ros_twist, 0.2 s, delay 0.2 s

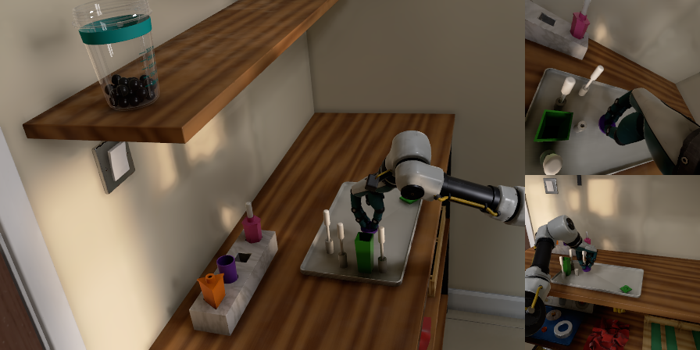R 446 -417 63, -1 0 -100, 83 -56 0, 9, tips 14 35 124, 24 57 125, 6 60 125, -9 41 58, -21 40 52. Base. Camera 330 637 758, 28 -84 -46, -96 -25 -14

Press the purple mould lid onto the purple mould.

twist: {linear: {x: 0.006, y: 0.007, z: 0.190}, angular: {x: 0.00, y: 0.00, z: 0.00}}
gripper: {position: 0.000}
thumb: {thumb_x: 0.000, thumb_y: 0.000, thumb_z: 0.000}
index: {index_x: 0.000, index_y: 0.000, index_z: 0.000}
middle: {middle_x: 0.000, middle_y: 0.000, middle_z: 0.000}
ring: {ring_x: 0.002, ring_y: 0.009, ring_z: -0.002}
little: {little_x: -0.002, little_y: 0.004, little_z: -0.005}
cmd_vel: {linear: {x: 0.000, y: 0.000}, angular: {z: 0.00}}
